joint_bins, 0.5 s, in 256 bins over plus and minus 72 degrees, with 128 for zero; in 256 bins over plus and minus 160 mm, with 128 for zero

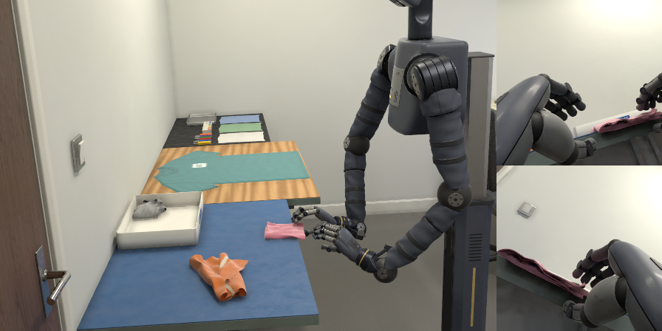R joints 23 17 -110 52 -87 -96 154, 426 -88 -1, 92 27 -29, 29 1 96, 33, tips 15 23 125, 21 71 126, 4 71 126, -13 71 122, -28 74 109. L joints -14 3 -15 55 -15 74 21, 364 62 11, 78 -59 -22, -28 -1 -96, 40, tips 15 -19 124, 21 -75 126, 4 -74 125, -13 -75 122, -27 -77 109. Torso joints 822. Base. Camera 556 1844 748, 2 -97 -26, -100 0 -6

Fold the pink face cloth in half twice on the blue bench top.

128 128 128 128 128 128 128 39 128 134 128 128 121 128 128 121 128 128 120 128 128 121 128 128 128 128 128 128 128 128 107 128 128 128 128 128 128 128 128 128 128 128 128 128 128 128 128 128 128 128
